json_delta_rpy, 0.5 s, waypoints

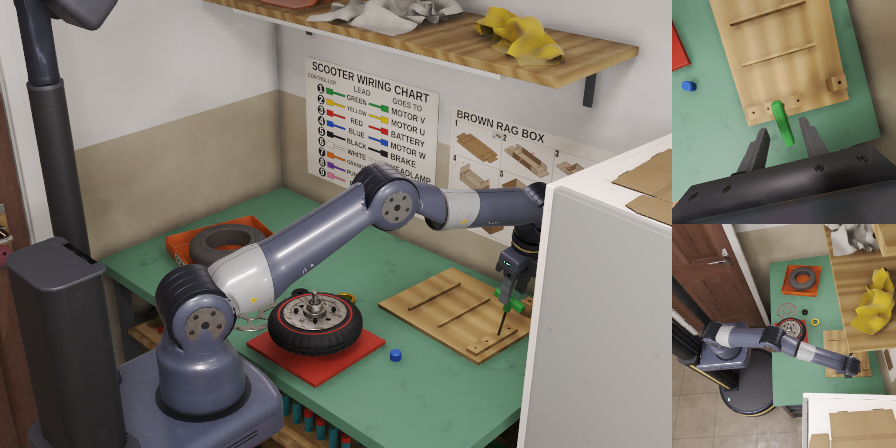R 698 -190 140, 6 22 -97, 100 -4 5, 44. Base. Camera -595 -1011 1060, 62 64 -45, 72 -70 -1

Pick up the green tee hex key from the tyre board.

{"arm": {"position": {"x": 1.7, "y": 7.9, "z": -37.1}, "rotation": {"roll": 0.2, "pitch": 0.1, "yaw": 0.2}, "grip": 0.32}, "base": {"forward": 0.2, "left": -0.1, "turn_left": 0.0}}
